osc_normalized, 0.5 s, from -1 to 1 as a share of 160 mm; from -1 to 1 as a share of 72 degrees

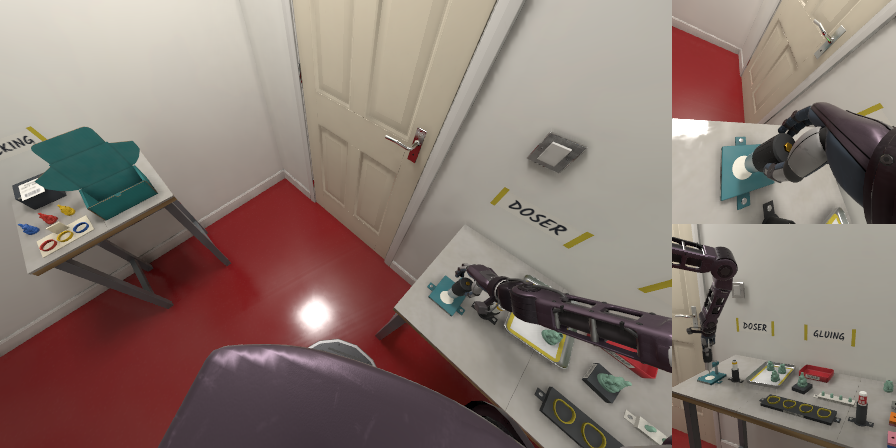R 431 -273 142, 0 1 -100, 93 38 1, 44, tips 13 11 104, 20 68 106, 5 67 105, -8 34 55, -18 33 49. Base. Camera 118 18 786, 52 17 -84, 30 -95 0

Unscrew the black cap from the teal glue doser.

[-0.003, -0.001, -0.001, -0.004, 0.003, -0.822, -0.09, 0.000, 0.000, 0.000, 0.000, 0.000, 0.000, 0.000, 0.000, 0.000, 0.000, 0.000, 0.000, 0.000, 0.000, 0.000, 0.000, 0.000, 0.000]
